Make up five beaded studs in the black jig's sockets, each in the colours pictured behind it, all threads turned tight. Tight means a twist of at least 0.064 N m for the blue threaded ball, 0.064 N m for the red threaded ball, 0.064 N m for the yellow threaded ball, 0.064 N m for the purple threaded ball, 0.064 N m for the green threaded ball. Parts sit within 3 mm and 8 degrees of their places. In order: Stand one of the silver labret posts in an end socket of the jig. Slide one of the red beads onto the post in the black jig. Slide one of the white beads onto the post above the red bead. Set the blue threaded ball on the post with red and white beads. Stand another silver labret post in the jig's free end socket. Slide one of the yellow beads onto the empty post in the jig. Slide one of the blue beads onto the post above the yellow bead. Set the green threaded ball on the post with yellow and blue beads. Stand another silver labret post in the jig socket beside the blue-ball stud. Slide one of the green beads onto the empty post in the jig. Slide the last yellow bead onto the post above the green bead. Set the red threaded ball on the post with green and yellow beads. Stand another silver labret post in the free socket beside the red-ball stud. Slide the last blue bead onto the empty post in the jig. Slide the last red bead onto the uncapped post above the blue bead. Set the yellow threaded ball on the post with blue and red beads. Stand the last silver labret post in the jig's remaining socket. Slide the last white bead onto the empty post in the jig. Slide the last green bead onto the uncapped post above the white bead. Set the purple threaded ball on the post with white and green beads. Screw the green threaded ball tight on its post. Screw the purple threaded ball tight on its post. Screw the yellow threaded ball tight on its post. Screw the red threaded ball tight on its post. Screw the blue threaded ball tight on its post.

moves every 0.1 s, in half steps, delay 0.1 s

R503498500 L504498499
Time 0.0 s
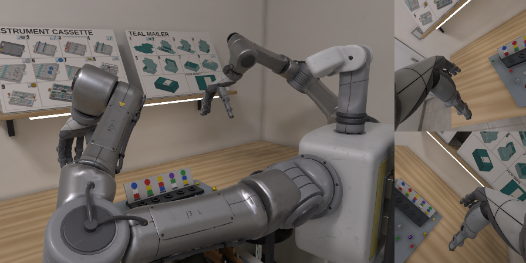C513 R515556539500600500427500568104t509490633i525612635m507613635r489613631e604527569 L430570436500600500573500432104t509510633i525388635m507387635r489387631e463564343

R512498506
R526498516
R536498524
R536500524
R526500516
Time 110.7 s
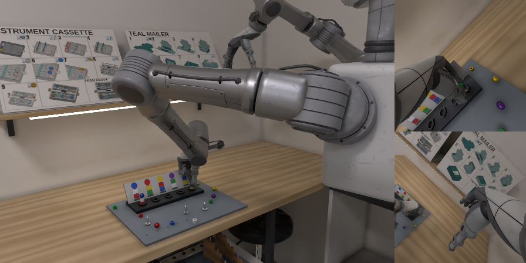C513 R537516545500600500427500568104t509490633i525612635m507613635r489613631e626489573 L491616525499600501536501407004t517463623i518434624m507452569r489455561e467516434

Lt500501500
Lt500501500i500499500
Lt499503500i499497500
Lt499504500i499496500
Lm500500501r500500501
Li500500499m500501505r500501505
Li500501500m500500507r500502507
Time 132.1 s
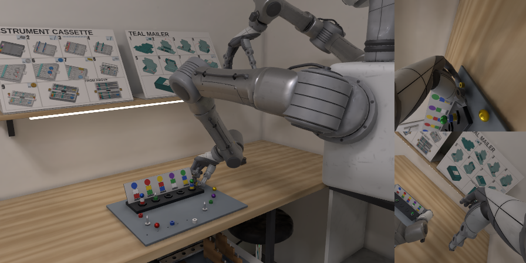C513 R537516545500600500427500568104t509490633i525612635m507613635r489613631e626489573 L495625542452585478545502411010t517468622i518430623m507453580r489457571e496521475

Lt500500501
Lt500499501i500501501
Lt501496500i501504500
Lt501495500i501505500
Lt501495500
Lt501495500i501505500
Lt501495500i501505500
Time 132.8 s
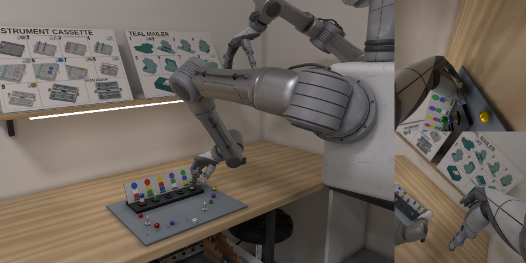C513 R537516546500600500427500568104t509490633i525612635m507613635r489613631e626489573 L495625542452585478545502411005t517464622i518432624m507453580r489457571e496521475

Lt501495500i501506500
Lt501495500
Lt500499500i500503499
Lt500497498i501506497m500500499r500500499
L500500493t500496498i501507497m500500496r500500497
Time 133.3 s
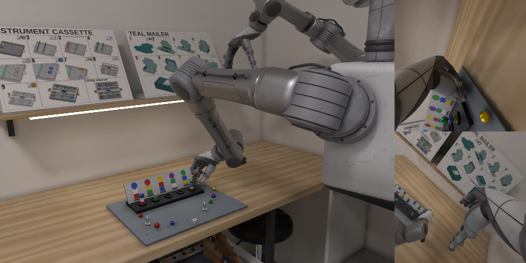C513 R537516546500600500427500568104t509490633i525612635m507613635r489613631e626489573 L495625542451585478545502410000t518459622i518433625m507453579r489456571e496520475

L501476494
L501444494t500496499m500500497r500500497
L502414496t500497499i501504499m500500497r500500497e495436486
L497404492t500498500i500502500m500500497r500500497e497424482
L479428473500508500500t500501501i500499501m499500505r500500504
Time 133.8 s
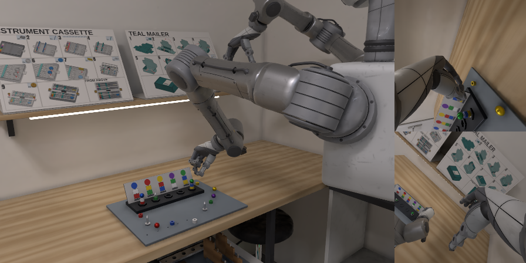C513 R537516545500600500427500568104t509490633i525612635m507613635r489613631e626489573 L495613542452585478544502410000t519456621i519439623m507453574r489456567e495512473

L477466470499510498500t500498501i500502501
Li500503501
hold
Li500505500
Lt500497499i500503498r500500499
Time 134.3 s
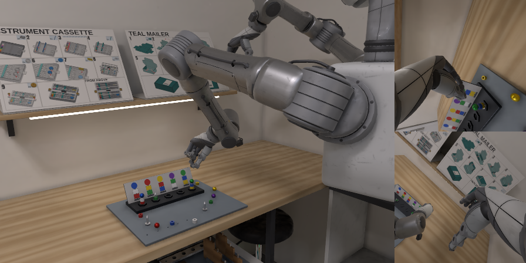C513 R537516546500600500427500568104t509490633i525612635m507613635r489613631e626489573 L492606538451585480540501408000t519455622i519441625m506453579r489456571e491504467

Lt501494498i501505497m500500497r500500497
Lt501496499i501503498
Lr500500497
Lt500499499i500501499r500500499
L500498497t499506500i499495500m500500501r500500501
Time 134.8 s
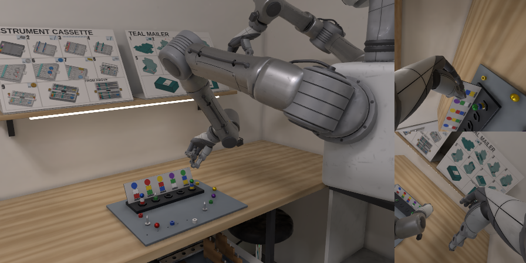C513 R537516545500600500427500568104t509490633i525612635m507613635r489613631e626489573 L492606538451585480540501409000t519454622i520442624m507453577r489456568e491503467

Lt498513500i499490500m500500502r500500503
Lt498513500i499489500r500500503
Lm500500503
Li499497500r500500501
hold
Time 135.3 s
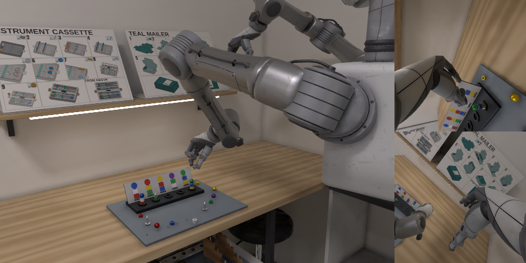C513 R537516546500600500427500568104t509490633i525612635m507613635r489613631e626489573 L492606538451585480540501409009t517467622i518430624m507453579r489456571e491503467

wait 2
L500496497
L506490505
L511482516500498500500
L515506521500496500500
L515546519500494500500
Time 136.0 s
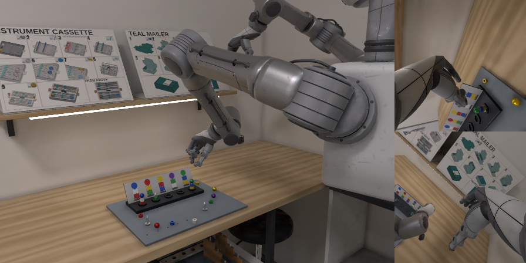C513 R537516545500600500427500568104t509490633i525612635m507613635r489613631e626489573 L493604541452585479541501409010t517468622i518430624m507453580r489456571e493503468

L510562510501494502500e516560530
L502552503e512546521
L502530499
hold
hold
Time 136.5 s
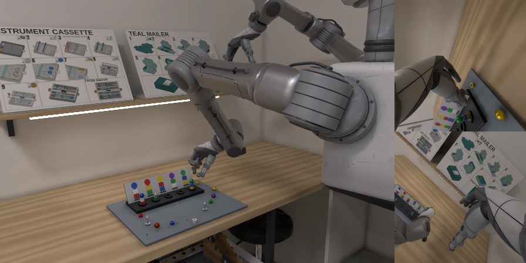C513 R537516546500600500427500568104t509490633i525612635m507613635r489613631e626489573 L495616543452585478544501410010t517468622i518430624m507453580r489456571e496513474

hold
hold
hold
L499510498
L499524498500498500500
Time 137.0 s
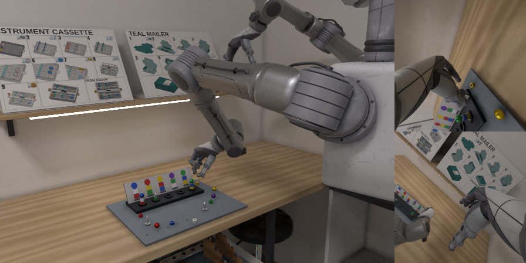C513 R537516546500600500427500568104t509490633i525612635m507613635r489613631e626489573 L495617543452585478544502410010t517468622i518430624m507453580r489456571e496514474

L500532497
L500532497
L500526497
L500520497
L500512497
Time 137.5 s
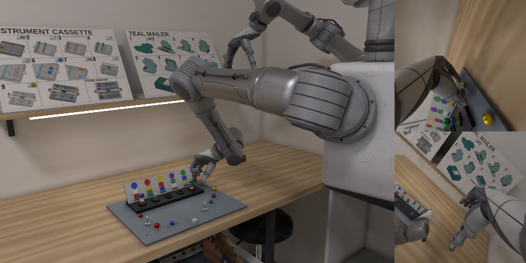C513 R537516546500600500427500568104t509490633i525612635m507613635r489613631e626489573 L495624543452585477545501411010t517468622i518430624m507453580r489456571e496520475

L500506497
hold
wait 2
Lt500497500i500503500
Lt501495500i501505500
hold
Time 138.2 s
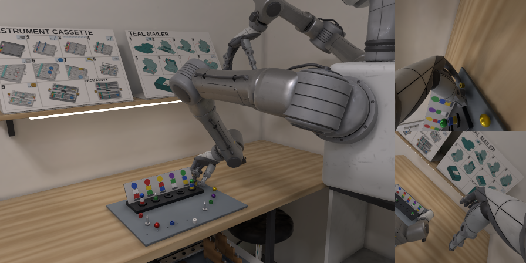C513 R537516545500600500427500568104t509490633i525612635m507613635r489613631e626489573 L495625544452585478545502411010t517468622i518430624m507453580r489456571e496522475

Lt501495500i501505500
L501504494t501495500i501505500
Li501505500
Lt501495500i501506500
Lt501495500
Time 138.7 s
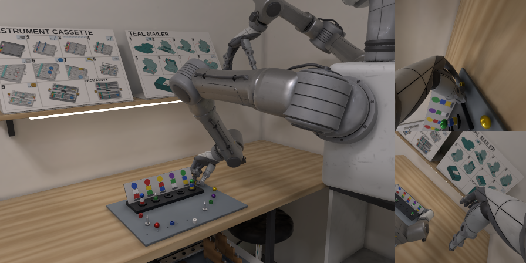C513 R537516546500600500427500568104t509490633i525612635m507613635r489613631e626489573 L495625544452585478545502411002t518460622i518432624m507453580r489456571e496522475

Lt500499500i500503499
Lt500497498i501506497m500500498r500500498
L500490493t500497498i501507497m500500496r500500497e504488502
L501460494t500496498i501508497r500500497
L499424496500502500500t500496499i501505498m500500496r500500497
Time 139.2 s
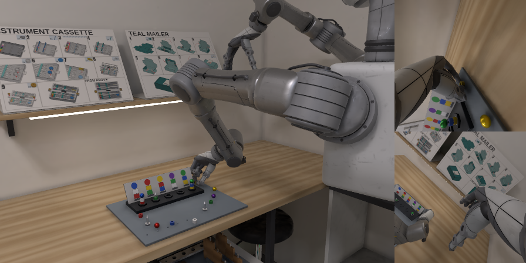C513 R537516546500600500427500568104t509490633i525612635m507613635r489613631e626489573 L495624543452585478545502411000t518459622i518434624m507453578r489456569e496518475

L500402493t500497499i500503499m500500497r500500497e491428480
L483410475500508500500m500500497e475426461
L459438448499520498500t500499500i500501500m500499498r500499498e452436436
L437468424499528498500t500499500i500502500
L443488430500524500500t500499501i500501501m500500507r500500506
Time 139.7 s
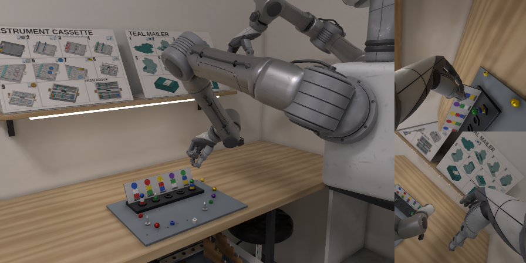C513 R537516546500600500427500568104t509490633i525612635m507613635r489613631e626489573 L491605539450585482538502407000t519456621i519438623m507453573r489456565e490503466

L470498460t500498501i500503501
L492500489t500498501i500504501
Li500505500
Li501505500
Lt501496499i501504498m500500499r500500499
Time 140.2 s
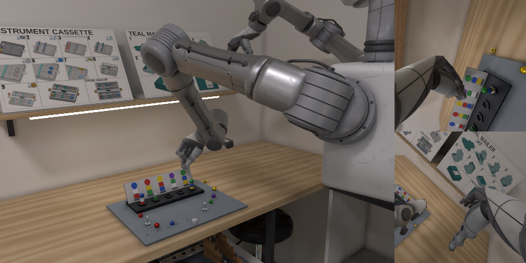C513 R537516545500600500427500568104t509490633i525612635m507613635r489613631e626489573 L484604530449585487528502404000t519455623i519441624m507453580r489456571e482500455

Lm500500497r500500497
hold
L500498497t500502499i500498499m500500499r500500499
Lt498510500i499492500m500500502r500500502
Lt498514500i499489499
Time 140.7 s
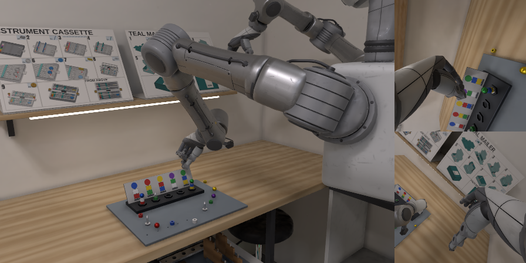C513 R537516545500600500427500568104t509490633i525612635m507613635r489613631e626489573 L484603530449585487528502404000t519454623i520441624m507453577r489456569e482500455

Li498491500m500500502
hold
hold
hold
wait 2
L504494502500500497500
